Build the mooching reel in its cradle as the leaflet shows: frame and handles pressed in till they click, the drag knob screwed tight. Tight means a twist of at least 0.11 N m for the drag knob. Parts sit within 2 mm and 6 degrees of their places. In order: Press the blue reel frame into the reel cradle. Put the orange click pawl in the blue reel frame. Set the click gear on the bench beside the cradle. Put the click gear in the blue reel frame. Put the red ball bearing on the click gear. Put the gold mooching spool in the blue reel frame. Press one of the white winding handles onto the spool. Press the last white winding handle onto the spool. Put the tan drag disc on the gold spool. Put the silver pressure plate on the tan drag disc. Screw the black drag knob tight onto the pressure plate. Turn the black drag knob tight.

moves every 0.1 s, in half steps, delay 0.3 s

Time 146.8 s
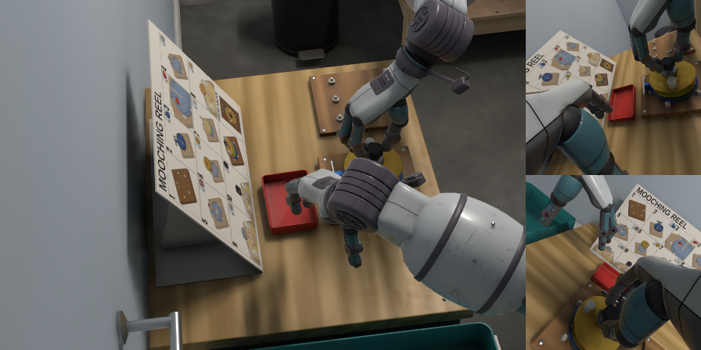C550 R536799517500600499401500484023t523536653i534580654m509579654e584745635 L513797470499600500556500417119t521514652i530371654m505370654e623773402

hold
hold
Rt500511497i499494498m499494498
R495502497t500503500i500499500m500499500
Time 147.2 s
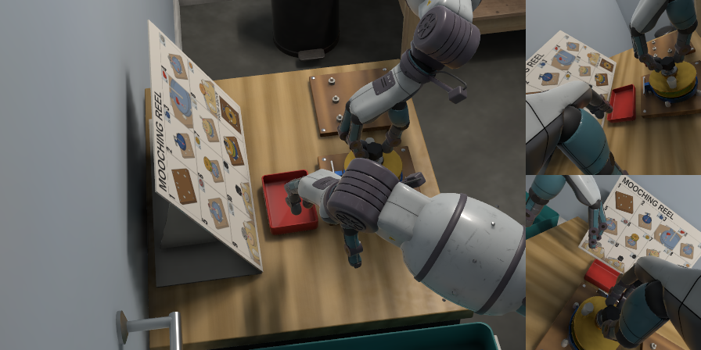C550 R536799517500600500401500490023t523536653i534580655m509578654e584745634 L512797470499600500556500417119t521514652i530371654m505370654e623773402

R476502477500496500500t500499500i500501500m500501500e496496471
R456500456500492500500
R443502459500490500500t501504499i500502500m500502500
R439506481500492500500i500502500m500502500
R446502513500490502500t498505498i500504500m500504500
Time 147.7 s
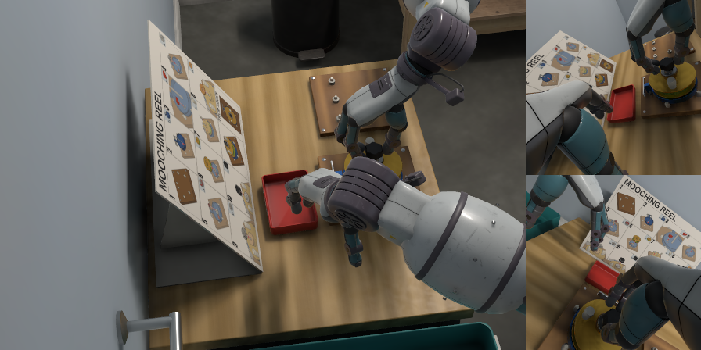C550 R534798514500600500401500488032t522527654i534580654m509578654e584744632 L513797471499600500556500417119t521514652i530371654m505370654e623773402

R466500534500490502500t498496499i500507500m500508500
R492496545500490502500t499493500i500508500m500509500e506502548
R515498544500490500500t499494500m500507500e509496553
R537500528500490500500t499493501
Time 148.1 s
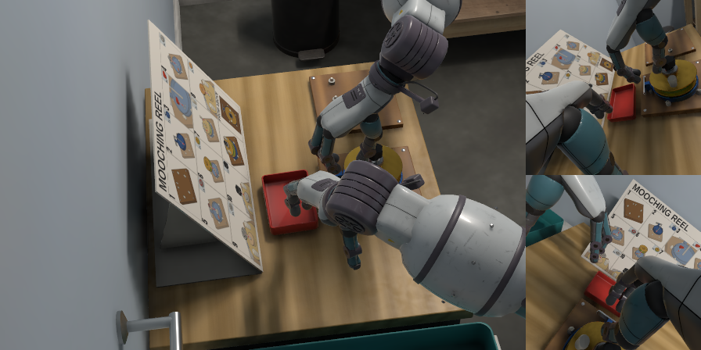C550 R522799512500600501402500482030t523533653i534584655m509582654e582747627 L512798470500600500556500417119t521514652i530371654m505370654e623773402

R549502509498490500500t499492501
R549500482500490500500t501491501
R539500459500490500500t503492501
R516500444500490500500t505496501
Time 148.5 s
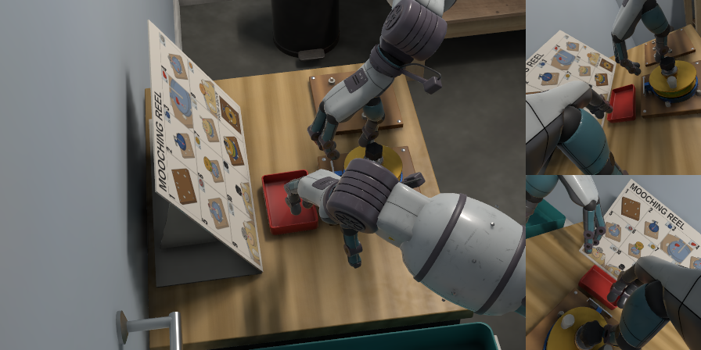C550 R526799519499600500403500475040t519530652i534591655m509590654e584747637 L512798470499600500556500417119t521514652i530371654m505370654e623774402

R490502443500490498500t506501501e492500451
R466502460500490498500t505505500
R452500484500490500500t503508500
R454500513498492502500t500509499
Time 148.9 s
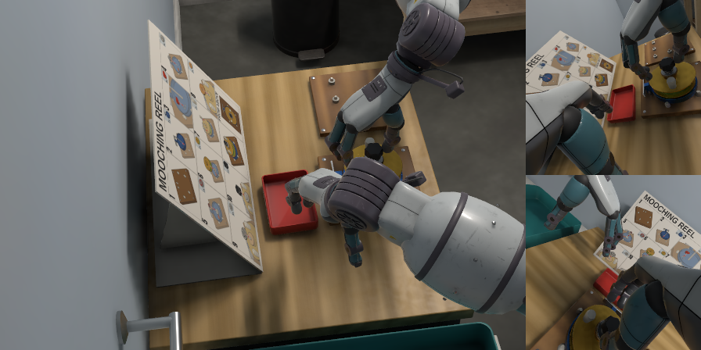C550 R532799512499600500405499468054t520517654i534591655m509591654e583748635 L513797470499600500556500417119t521514652i530371654m505370654e623773402

R464500533498490502500t497507499
R486502548500490500500t492505499
R512502550500490500500t491499500e509504555
R538502535500490500500t492494501e510498549
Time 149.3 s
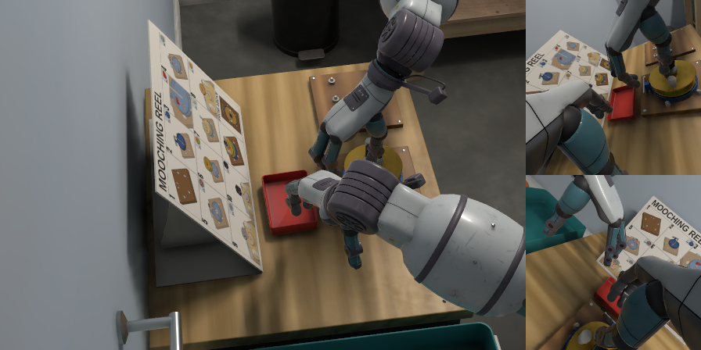C550 R524799509500600500408500462044t530526653i534591655m509591654e582749630 L512798470499600500556500417119t521514652i530371654m505370654e623773402

R553500511500488500500t496492501e507496532
R551500482500488500500t499493501e501500504
R537502461500490500500t502494501e496498481
R514502446500492500500t505497500
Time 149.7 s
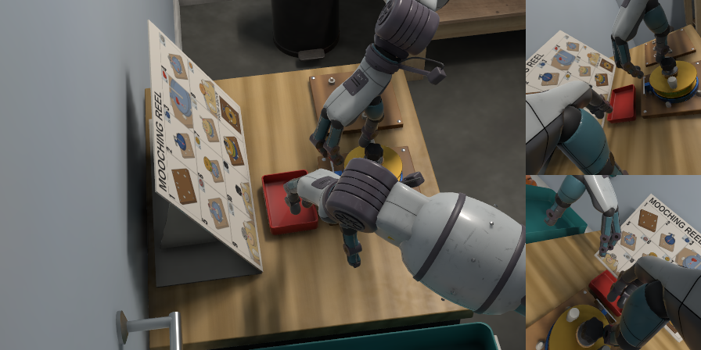C550 R527799518500600500410500455040t518530653i534591655m509591654e584750640 L512797471499600500556500417119t521514652i530371654m505370654e623773402

R489502445500492498500t507502500
R464500459500490498500t506507500
R448500483500490500500t503510499
R450500514498490502500t499510499
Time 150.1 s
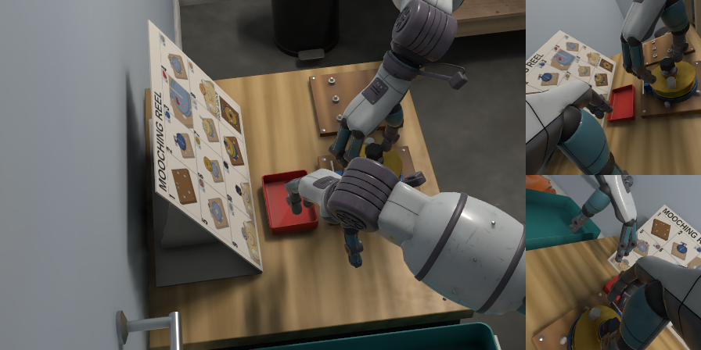C550 R533799509500600500414500448054t520516654i534591655m509591654e583751635 L513797470499600500556500417119t521514652i530371654m505370654e623773402

R461502537498490502500t496507499e502508527
R487502550500490500500t494503500e507504544
R512500550500490500500t493497500
R538502533498490500500t495494501
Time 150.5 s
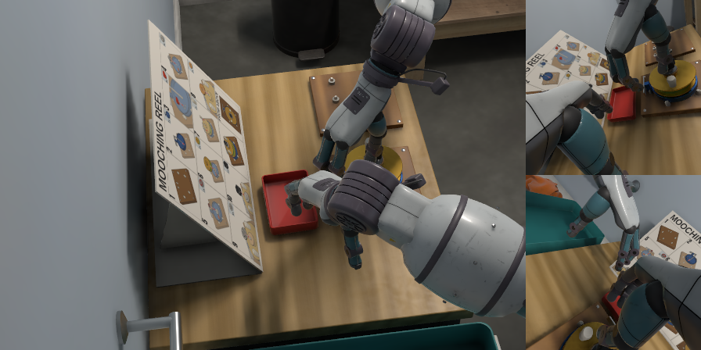C550 R524799509500600500418500442039t527531652i534591655m509591654e582753634 L512798470499600500556500417119t521514652i530371654m505370654e623773402

R551500511500490500500t498491501
R549500482500490500500t501491501
R539502459500490500500t504493501e496492479
R516502446500490498500t506498501e496474460
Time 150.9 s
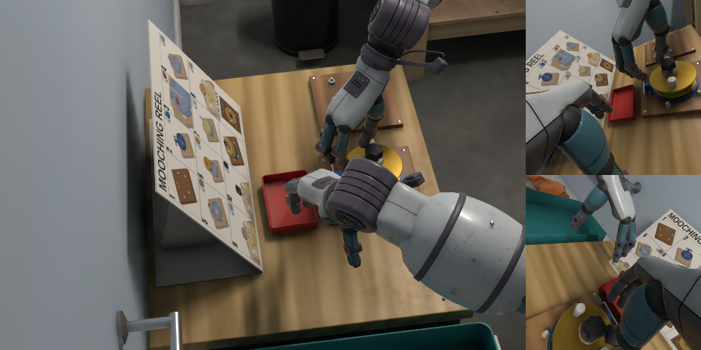C550 R528799516500600500422500438039t517531652i534591655m509591654e583754642 L512797470499600500556500417119t521514652i530371654m505370654e623773402

R489502445500492498500t507503501e496466450
R463500461500492500500t505507500e495482456
R450502485500490500500t502509500e494506472
R450500514498490500500t499509499e496516499
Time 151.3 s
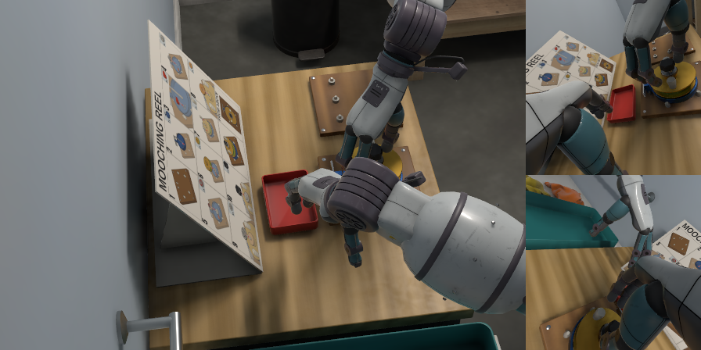C550 R534799509500600500427500432054t520516654i534591655m509591654e583752639 L513797470499600500556500417119t521514652i530371654m505370654e623773402

R461500537498490502500t494506499
R485500550500490502500t492501499
R512500550500490500500t493496500
R538500535500490500500t495492501
